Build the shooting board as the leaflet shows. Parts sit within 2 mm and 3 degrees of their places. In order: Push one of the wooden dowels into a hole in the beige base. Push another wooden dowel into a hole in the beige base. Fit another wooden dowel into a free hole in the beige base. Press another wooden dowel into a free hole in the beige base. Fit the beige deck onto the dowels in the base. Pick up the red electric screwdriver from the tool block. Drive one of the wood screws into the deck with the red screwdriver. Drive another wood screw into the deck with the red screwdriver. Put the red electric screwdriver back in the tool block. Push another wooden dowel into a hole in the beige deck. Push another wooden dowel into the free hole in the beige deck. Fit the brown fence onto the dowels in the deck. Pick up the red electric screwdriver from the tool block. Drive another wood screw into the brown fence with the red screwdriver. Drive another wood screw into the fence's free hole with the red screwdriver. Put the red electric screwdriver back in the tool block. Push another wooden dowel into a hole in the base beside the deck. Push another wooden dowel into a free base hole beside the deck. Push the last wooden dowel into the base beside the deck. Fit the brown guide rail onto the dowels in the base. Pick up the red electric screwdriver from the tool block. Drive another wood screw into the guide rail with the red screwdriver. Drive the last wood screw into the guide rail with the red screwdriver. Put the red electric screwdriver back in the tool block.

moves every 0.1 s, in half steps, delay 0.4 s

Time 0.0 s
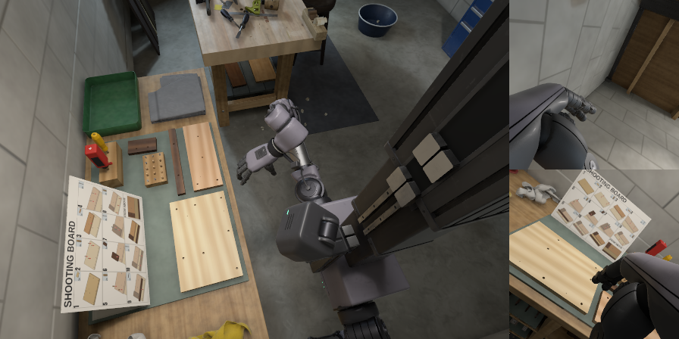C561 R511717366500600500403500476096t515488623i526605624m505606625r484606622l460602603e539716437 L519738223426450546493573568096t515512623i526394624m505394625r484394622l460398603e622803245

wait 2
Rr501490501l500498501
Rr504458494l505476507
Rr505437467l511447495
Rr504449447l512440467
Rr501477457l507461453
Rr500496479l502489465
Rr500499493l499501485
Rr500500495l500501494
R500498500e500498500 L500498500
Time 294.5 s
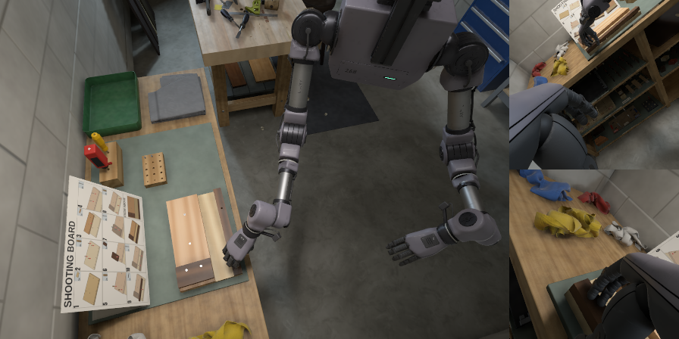C561 R497762306496600494433493427045t515516624i523576625m505576624r486577621l466577609e544706404 L636737310500600500597500524088t515505624i525402626m505402625r485401622l462406607e687704385

R509556525i500506501
R506538517m500508504
R503516508
R500502503
R497492500i500501500
R496482504i500496499
R493472513m500503500
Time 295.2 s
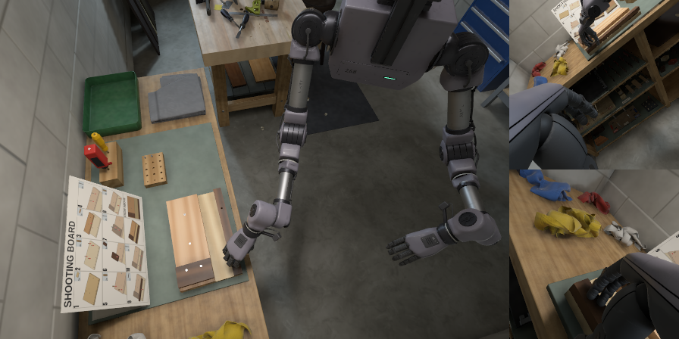C561 R498762306496600495432494427045t515516624i523577626m505577625r486577621l466577609e544706403 L636737310500600500597500524088t515505624i525402626m505402625r485401622l462406607e687705385

R489480533501508499500m500495498
R485492554501516499500i500499500m500494497
R480502577500520500500i500499500
R475502589500520500500m500498499
R473502594500522500500
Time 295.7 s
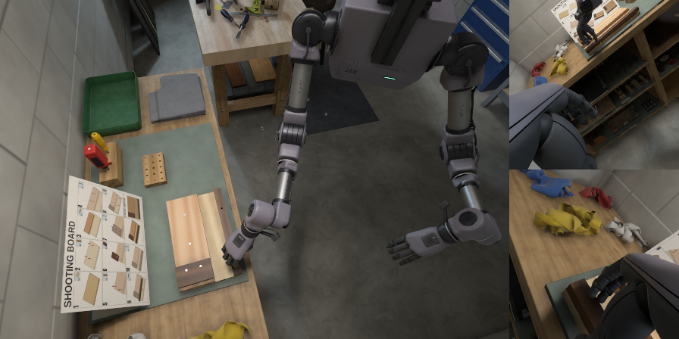C561 R497758308499600500432499427050t515516624i523578625m505584629r486577621l466577609e543705402 L636737311500600500597500524088t515505624i525402626m505402625r485401622l462406607e688705385

R474500593500522500500
R474502596501522499500
R475502592501522499500
R474500593501522501500
R475502594501522501500
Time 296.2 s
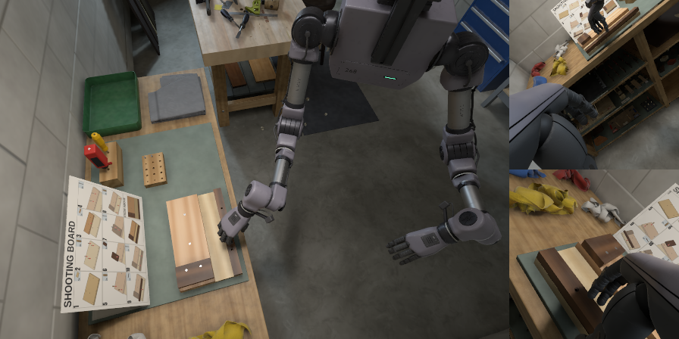C561 R491757328500600499420499440046t515516624i523577625m505578626r486577621l466577609e543713418 L636737311500600500597500524088t515505624i525402626m505402625r485401622l462406607e688704385

R474502593500522500500
R475502586500520500500
R481502567501516499500
R488506549501514499500
R491512527
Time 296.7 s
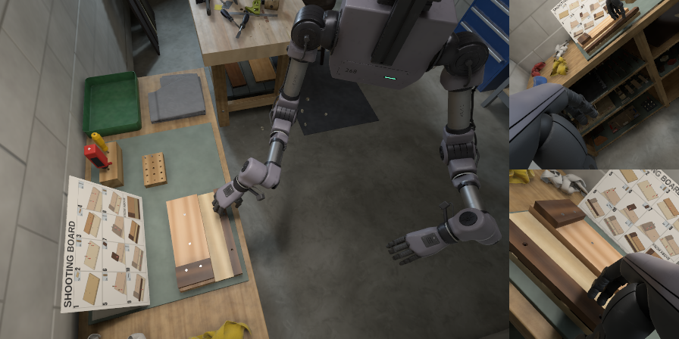C561 R485757354500600500410500457046t515516624i523577625m505577626r486577621l466577609e539718439 L636737311500600500597500524088t515505624i525402626m505402625r485401622l462406607e688704385

R495520514
R499522504
R503524503
R504524504
R512530508
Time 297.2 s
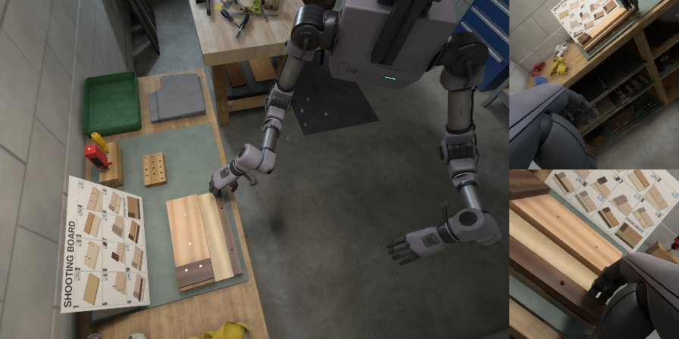C561 R480758370500600499404500470046t515516624i523577625m505577626r486577621l466577609e534717454 L636737311500600500597500524088t515505624i525402626m505402625r485401622l462406607e688704385

R515536511
R516542515
R516544515
R518546516i500499501
Rm500500502
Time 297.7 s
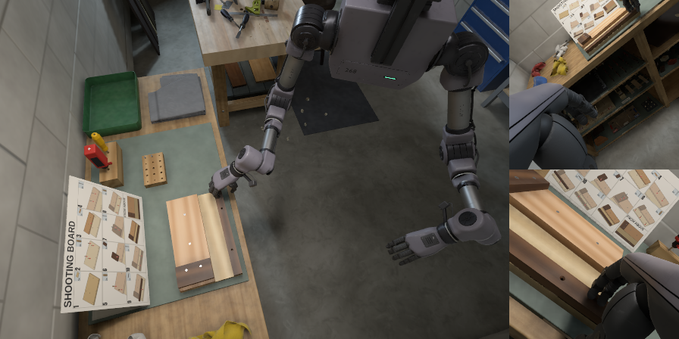C561 R480762370498600499405498470045t515516624i523577625m505577625r486577621l466577609e535717455 L636737311500600500597500524088t515505624i525402626m505402625r485401622l462406607e687704385

hold
R516546515
Rm500500503
R516542515i500499502
R510528510
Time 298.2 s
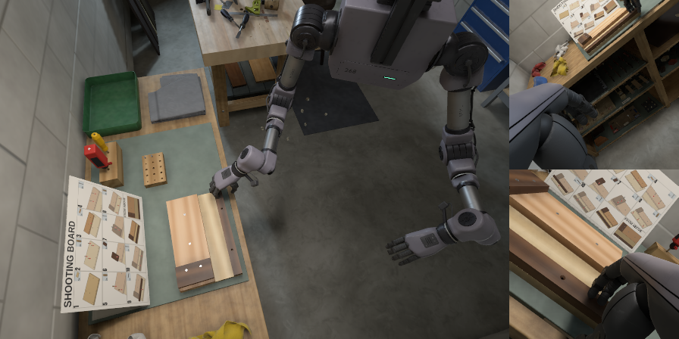C561 R480763371495600497405494470046t515516624i523578625m505577624r486577621l466577609e537717456 L635737310500600500597500524088t515505624i525402626m505402625r485401622l462406607e687704385

R506514503i500498502m500500503
R503504500i500498501
R501492499
R499474499i500498499
R499456499i500500499m500499499
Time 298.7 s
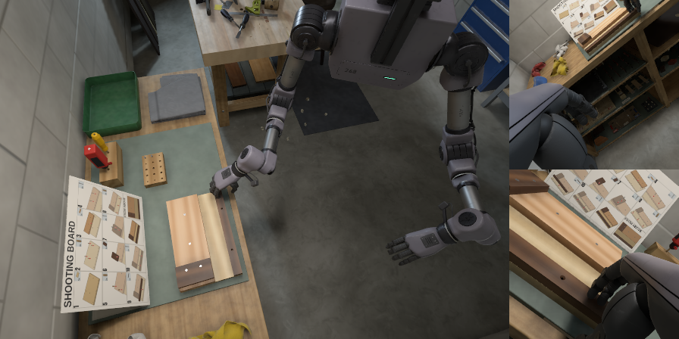C561 R480762371496600497405495470046t515516624i523577626m505577625r486577621l466577609e537717456 L636737311500600500597500524088t515505624i525402626m505402625r485401622l462406607e687705385

R499456499i500501499
R501468499m500500498
R500486500
R500496500
hold
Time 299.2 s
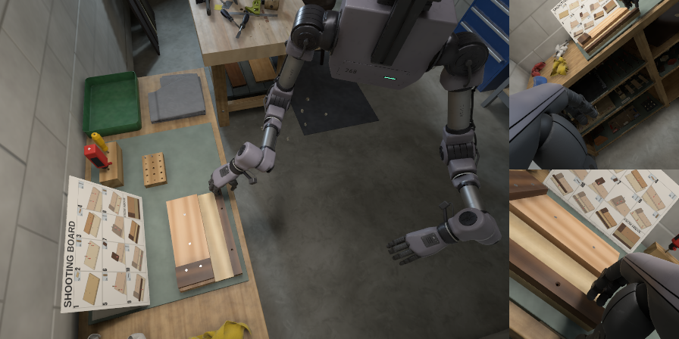C561 R480755371500600500405500470045t515516624i523575626m505577627r486577621l466577609e534717454 L636737311500600500597500524088t515505624i525402626m505402625r485401622l462406607e688705385

hold
B501499499
B504491491
B509477476
B514463462
B517455454
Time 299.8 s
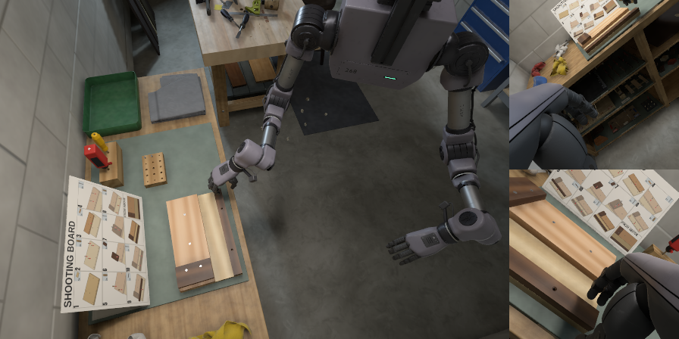C561 R480752370500600500405500470045t515516624i523576626m505577625r486577621l466577609e533717454 L636737311500600500597500524088t515505624i525402626m505402625r485401622l462406607e688705385

B517456456
B514463463
B508478477
hold
hold
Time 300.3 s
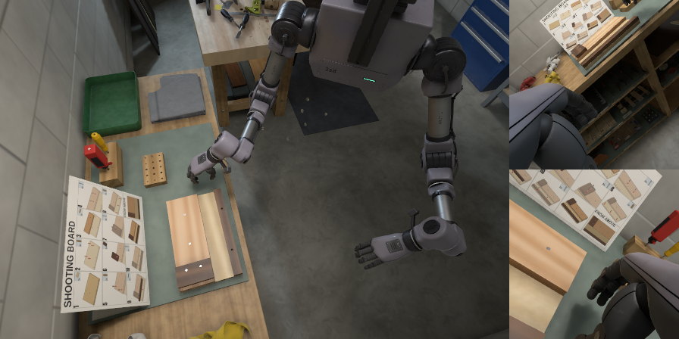C561 R455752384500600500402500482045t515516624i523576626m505577625r486577621l466577609e520717459 L603737306500600500599500513088t515505624i525402626m505402625r485401622l462406607e667705376

hold
hold
hold
hold
R486482500t500497500i500503500m500503500r500503500l499503500
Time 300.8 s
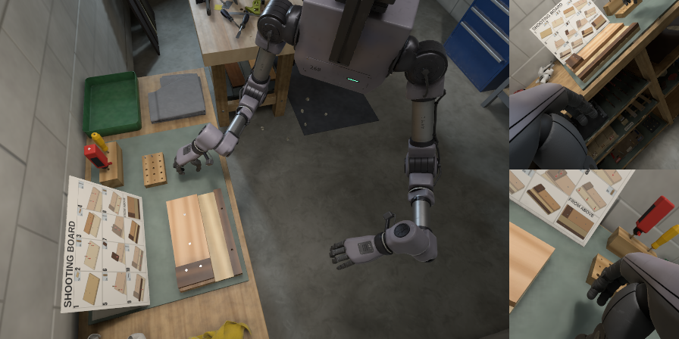C561 R444753391500600500401500487045t515516624i523576626m505577625r486577621l466577609e510717465 L587737306500600500600500507088t515505624i525402626m505402625r485401622l462406607e650705370

R468464501500498500500t500494500i501507500m500506500r499506500l499504500
R452444500t500491500i501510500m500509500r499509500l498508501
R444436502500496500500t500492500i501508500m500508500r499508500l498508500
R435426501l499505500
R431420500500496500500
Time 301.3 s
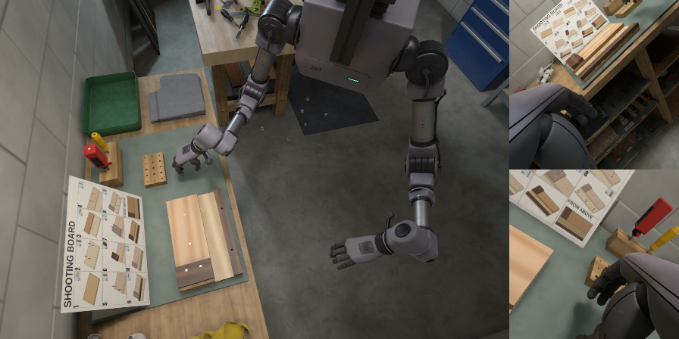C561 R442750391500600500401500487048t515515624i523578626m505579625r486579621l465579609e509717465 L587737306500600500600500507088t515505624i525402626m505402625r485401622l462406607e651705370

R431418500500496500500
R430418502500496500500
R430422502500496500500
R425422502500496500500
R421430501500496500500
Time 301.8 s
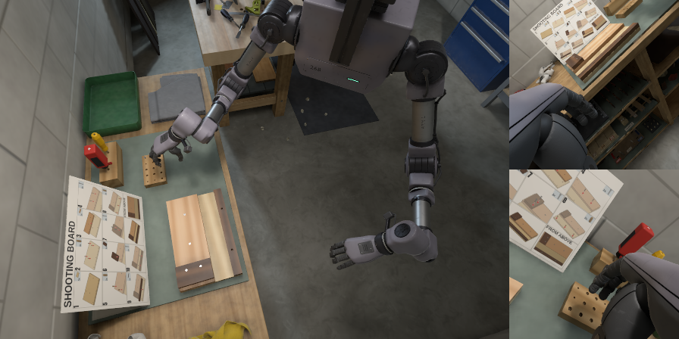C561 R425731392500600499401500484066t515506625i524587626m505588625r486588621l463588609e487709467 L587737306500600500600500507088t515505624i525402626m505402625r485401622l462406607e651705370

R412440500500496500500
R404456502500496500500
R399470501501494503500
R395488501501494503500
R393502500499496502500
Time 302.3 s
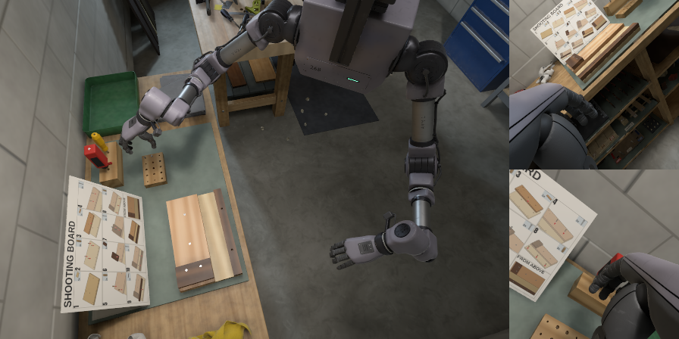C561 R405711392501600500402501480066t515506625i524587626m505588625r486588621l463587610e463691469 L587737306500600500600500507088t515505624i525402626m505402625r485401622l462406607e651705370

R397510500499496502500
R402514501501494503500
R416514501
R433514500501496503500
R458516499
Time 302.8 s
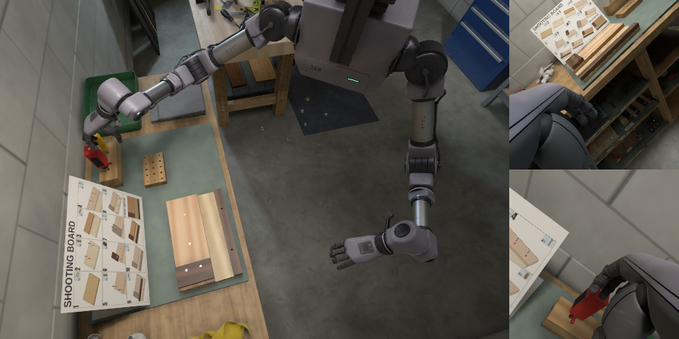C561 R377706393501600500403501475066t515506625i524587626m505588625r486588621l463587610e454682459 L587737306500600500600500507088t515505624i525402626m505402625r485401622l462406607e651705370

R481520497
R494516498
hold
hold
hold
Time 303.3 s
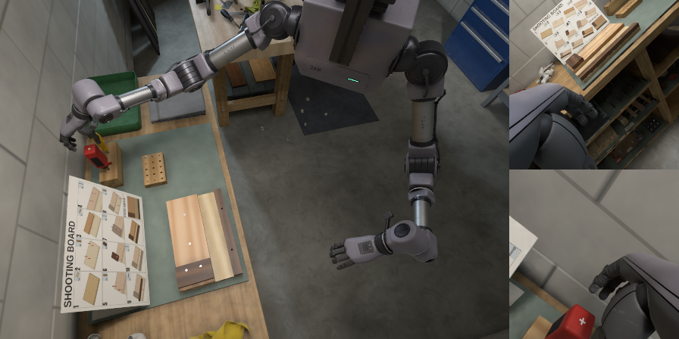C561 R359709393501600500404501472066t515506625i524587626m505588625r486588621l463587610e451675442 L587737306500600500600500507088t515505624i525402626m505402625r485401622l462406607e651705370

hold
hold
R501500498
hold
R501500498
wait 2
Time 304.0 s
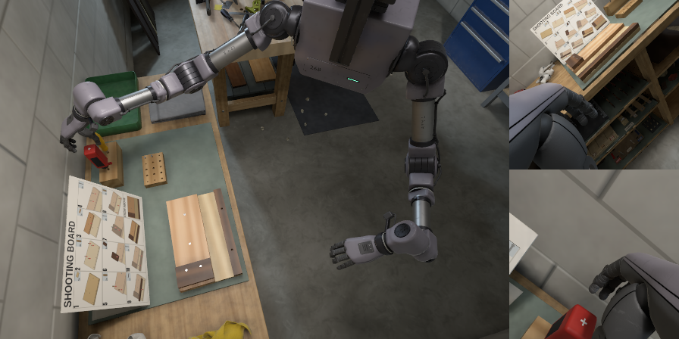C561 R358711393500600500404500472066t515506625i524587626m505588625r486588621l463587610e452676441 L587737306500600500600500507088t515505624i525402626m505402625r485401622l462406607e651705370

hold
R500516500
R498534499500498500500
R498550499
R497558501
R497564501
R500564500
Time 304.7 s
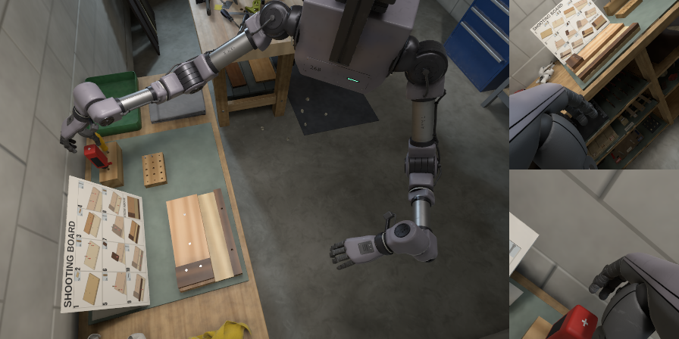C561 R358712393500600500404500472066t515506625i524587626m505588625r486588621l463587610e452676441 L587737306500600500600500507088t515505624i525402626m505402625r485401622l462406607e651705370

R500554500
R500546500
R500532500
R500520500
R500510500
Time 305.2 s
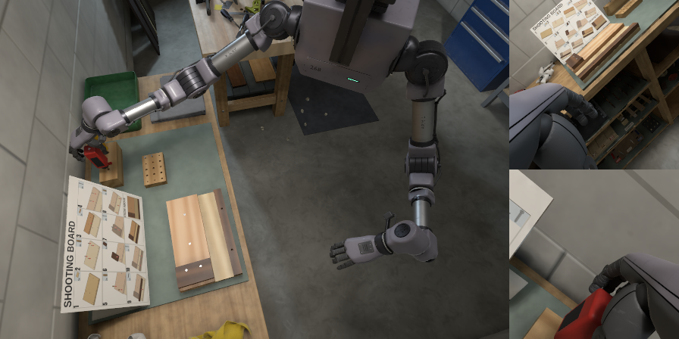C561 R358727392500600500404500471066t515506625i524587626m505588625r486588621l463587610e454678437 L587737306500600500600500507088t515505624i525402626m505402625r485401622l462406607e651705370

hold
hold
hold
Rt500501500i500501500m500499500r500499500
Rt500504500i500497500m500496500r500495500l501496500
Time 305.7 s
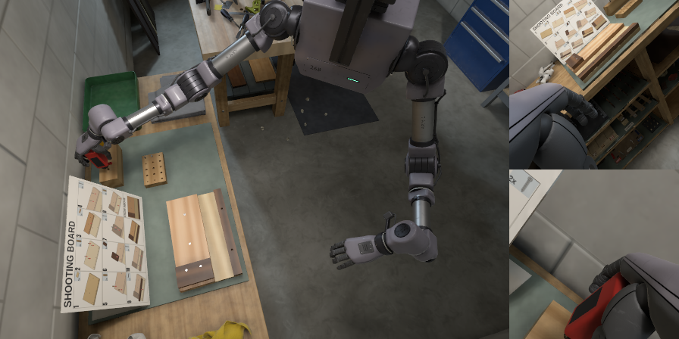C561 R358735393500600500404500471066t515506625i524587626m505588625r486588621l463587610e455678434 L587737306500600500600500507088t515505624i525402626m505402625r485401622l462406607e651705370

Rt500505500m500495500
Rm500495500r500495500l501496500
Rt500504500i500496500m500495500r500495500l501497500
Rt500504500i500496500m500495500r500495500l501496500
Rt500504500i500496500m500495500r500495500
Rt500504500i500496500m500495500r500495500l501497500
Rt500504500i500495500m500495500r500495500l501497500
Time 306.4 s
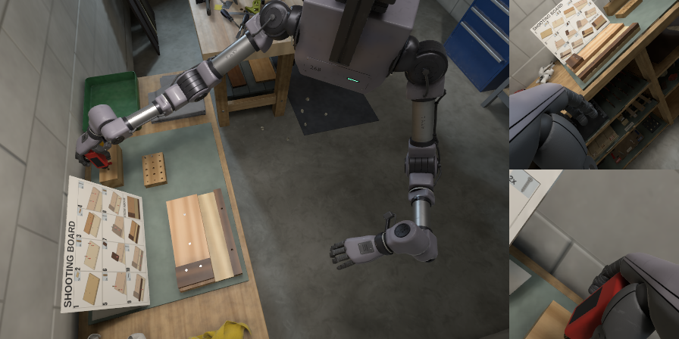C561 R358735393500600500404500471059t515510624i524585626m505583625r486583621l464583610e455679434 L587737306500600500600500507088t515505624i525402626m505402625r485401622l462406607e651705370

Rt500504500i500495500m500495500r500495500l501497500
Rt500504500i499494500m500495500r500495500l501497500
Rt500499500i499494500m500495500r500495500l501497500
Ri499494500m500500499r500495500l501497500
Rt500502500i500498500m500499500r500501500l501496500
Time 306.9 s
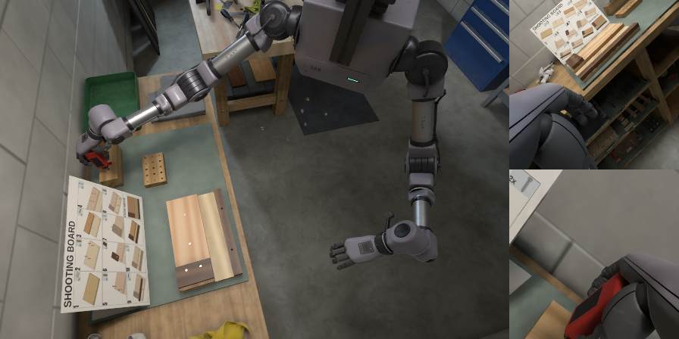C561 R358735393500600500404500471046t515516624i523578626m505575625r487575621l465578610e455679434 L587737306500600500600500507088t515505624i525402626m505402625r485401622l462406607e651705370

Rt501519497i499492498m500496499r500499500l501494500
Rt503533491i499485496m500491498r500497499l501494500
Rt504538486i498479493m500488496r500495499
Rt504536487r500494499
Rt504537487i498478493m500487496l501498500
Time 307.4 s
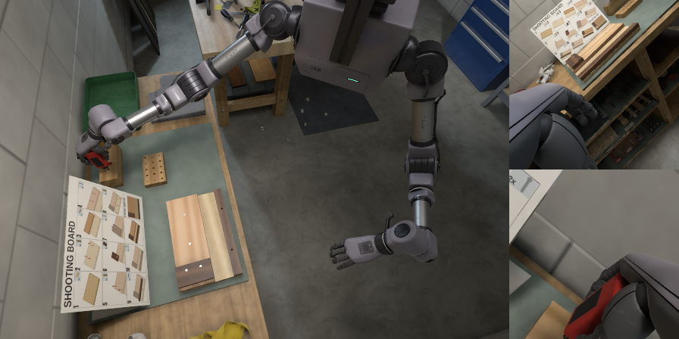C561 R358735393500600500404500471041t515516625i523572626m505572625r487570622l467573610e455679434 L587737306500600500600500507088t515505624i525402626m505402625r485401622l462406607e651705370

hold
Rm500487496
hold
R501484498
R500462500
R498436499
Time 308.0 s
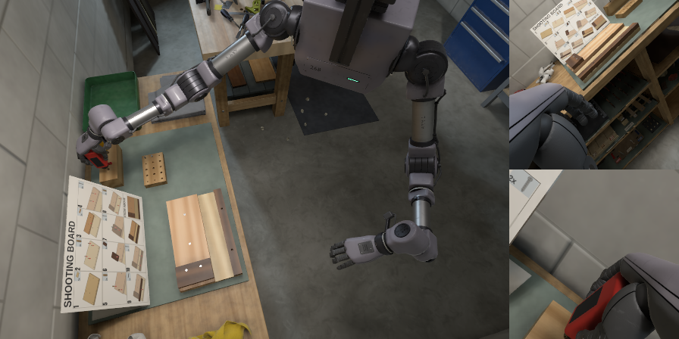C561 R358735393500600500404500471036t515521624i523571625m505571625r487570622l468566610e455679434 L587737306500600500600500507088t515505624i525402626m505402625r485401622l462406607e651705370

R498414499
R509416508498504499500
R526428519498510499500
R549464531501518498500
R566494538500528500500
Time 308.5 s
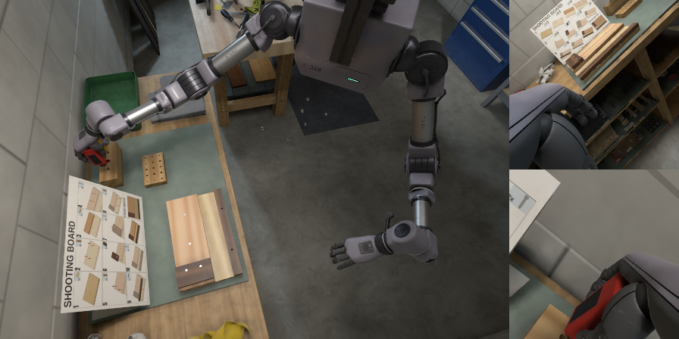C561 R358728392500600500404500471036t515521624i523571625m505571625r487570622l468565610e454679437 L587737306500600500600500507088t515505624i525402626m505402625r485401622l462406607e651705370

R578514545500536500500
R583520551500536500500
R585520553500536500500
R581520552500536500500
R572516544498532499500
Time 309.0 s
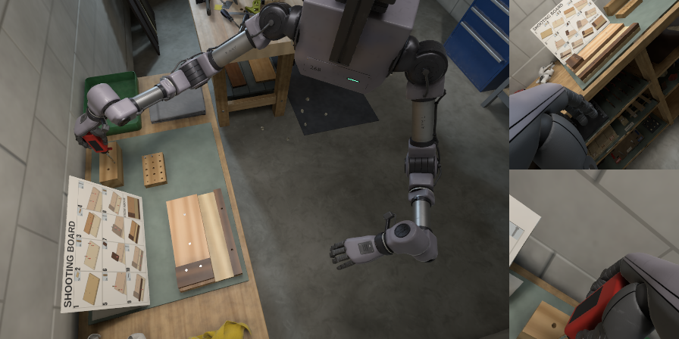C561 R368714398499600500401499485036t515521624i523571625m505571625r487570622l468565610e454682455 L587737306500600500600500507088t515505624i525402626m505402625r485401622l462406607e650705370

R560514539500528500500
R542510527501520498500
R529506518501512498500
R514502511501508498500
R504500505
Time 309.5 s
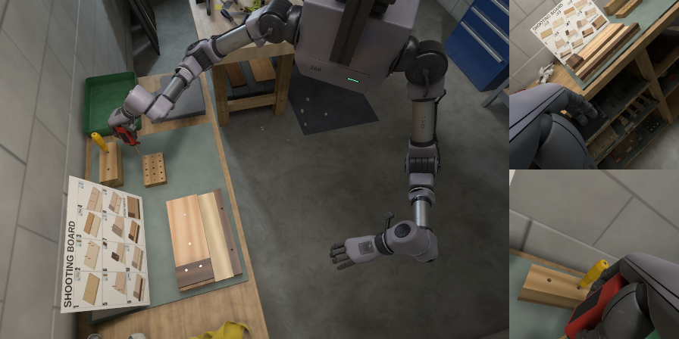C561 R390720411498600499401498517036t515521624i523571625m505571625r487570622l468565610e458682479 L587737306500600501600500507088t515505624i525402626m505402625r485401622l462406607e650705370

hold
hold
hold
R496514500
R494530498
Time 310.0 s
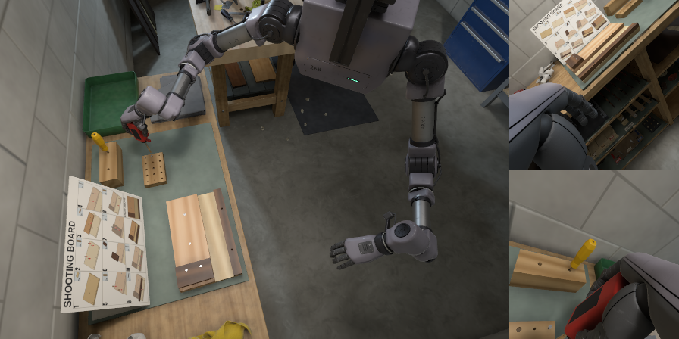C561 R397721415498600500404498528036t515521624i523571625m505571625r487570622l468565610e458680484 L587737306500600500600500507088t515505624i525402626m505402625r485401622l462406607e651705370

R497528498
R497514498
R498506499
R500506500
R502508501
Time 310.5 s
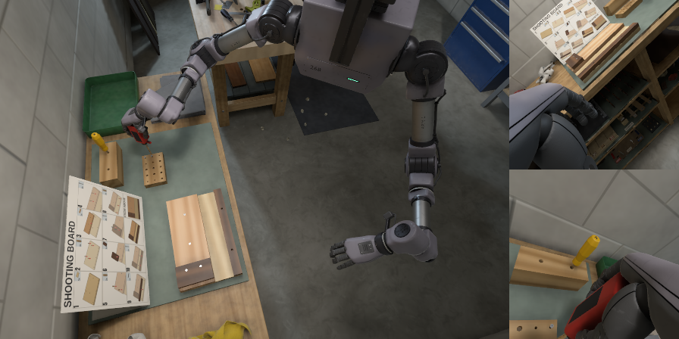C561 R396726415499600500404499528036t515521624i523571625m505571625r487570622l468565610e460684482 L587737306500600500600500507088t515505624i525402626m505402625r485401622l462406607e650705370

R505510503
R506510502
hold
hold
Ri498479494r500494498
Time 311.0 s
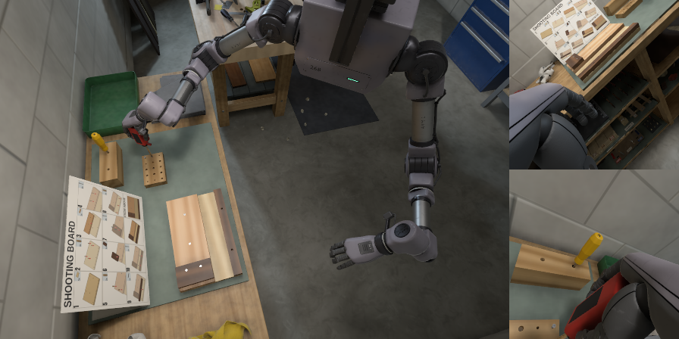C561 R396728415498600500404498528036t515521624i523572625m505571625r487570622l468565610e462686481 L587737306500600500600500507088t515505624i525402626m505402625r485401622l462406607e651705370

hold
hold
hold
hold
R499502502
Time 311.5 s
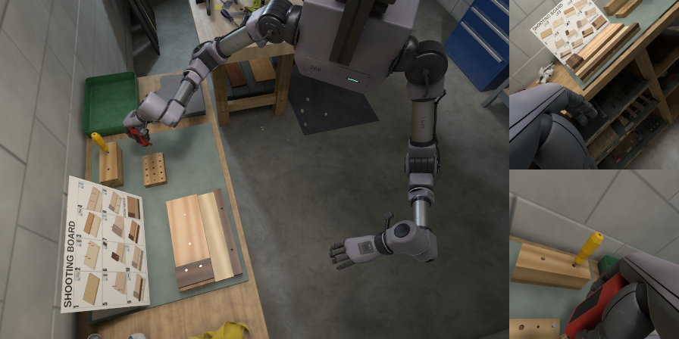C561 R396728415498600500404498528036t515521624i523571625m505571625r487570621l468565610e462687481 L587737306500600500600500507088t515505624i525402626m505402625r485401622l462406607e650705370

R497494501
R497474501
R501452498
R515440488
R529440478500496500500
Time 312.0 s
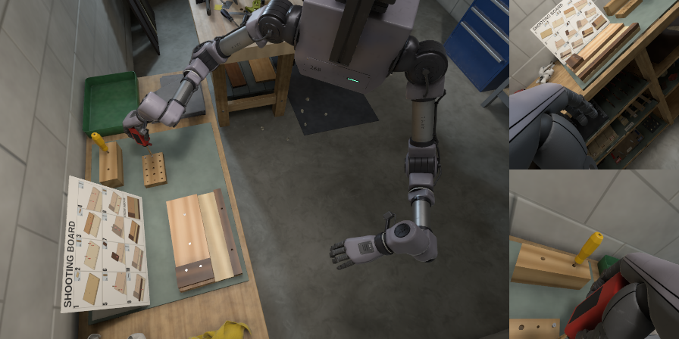C561 R396728415498600500404498528036t515521624i523571625m505571625r487570621l468565610e462686481 L587737306500600500600500507088t515505624i525402626m505402625r485401622l462406607e651705370

R531458475500484500500
R530482476500472500500
R541496469500468500500
R557500456500464500500
R563500450500464500500
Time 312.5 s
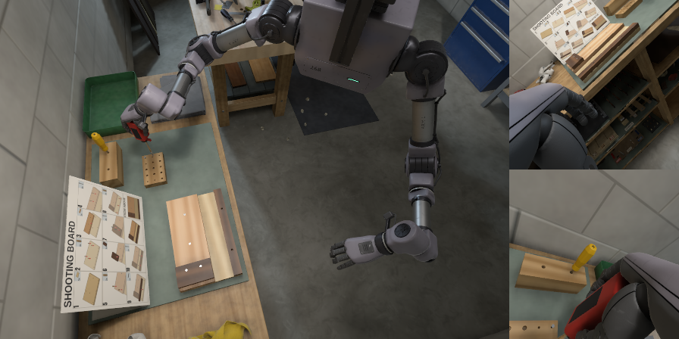C561 R400716412498600500403498525036t515521624i523571625m505571625r487570621l468565610e458680482 L587737306500600500600500507088t515505624i525402626m505402625r485401622l462406607e651705370

R564500453500464500500
R564498453500464500500
R565500451500464500500
R563500450500466500500
R562500452498466499500
